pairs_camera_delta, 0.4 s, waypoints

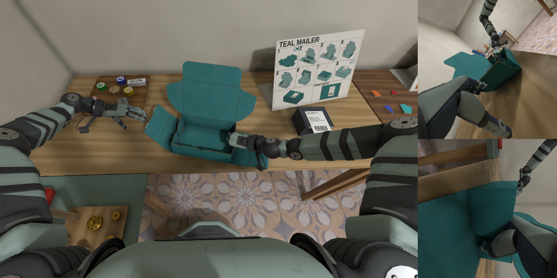R 105 7 732, -4 -9 100, -98 -20 -6, 0, tips 10 32 104, 17 41 105, 7 42 105, -11 46 102. L -301 -65 690, 37 44 82, -92 32 25, 81, tips 13 11 103, 17 -87 105, 3 -90 106, -11 -90 102. Base. Head -1 58. Camera 643, 0 -53 -85

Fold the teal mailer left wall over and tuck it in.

R: position x=+3 y=+9 z=+9 rotation rx=+0.4 ry=+0.7 rz=-0.7 thumb thumb_x=+7 thumb_y=+29 thumb_z=-15 index index_x=-2 index_y=-18 index_z=-10 middle middle_x=-3 middle_y=-10 middle_z=-6 ring ring_x=+1 ring_y=-2 ring_z=-1 | L: position x=+54 y=+15 z=+5 rotation rx=+0.6 ry=+4.4 rz=-2.7 grip=-2 thumb thumb_x=+0 thumb_y=-8 thumb_z=+2 index index_x=+0 index_y=+2 index_z=+1 middle middle_x=+0 middle_y=+2 middle_z=+0 ring ring_x=+0 ring_y=+5 ring_z=+0 | base forward=+0 left=+0 turn_left=+0.0 | head pan=+0.1 tilt=+0.0
